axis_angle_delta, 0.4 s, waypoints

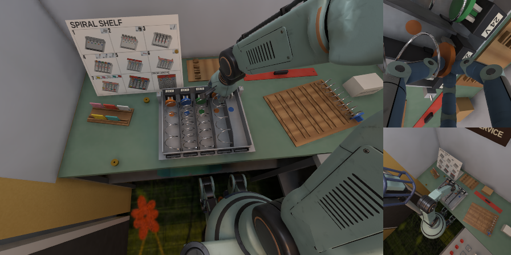R 426 61 102, 35 -1 -94, 94 1 35, 5, tips 0 -12 145, 5 8 144, -6 7 144. Base. Camera 40 205 602, 42 -4 -90, -9 -100 0

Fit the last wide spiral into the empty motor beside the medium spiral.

position: 0.4 -0.2 -0.8; rotation: 0.93 0.31 -0.19 3.3; gripper: 0.0; thumb: 0.0 1.5 -0.7; index: -1.4 -1.2 -1.1; middle: 1.4 -1.2 -1.2
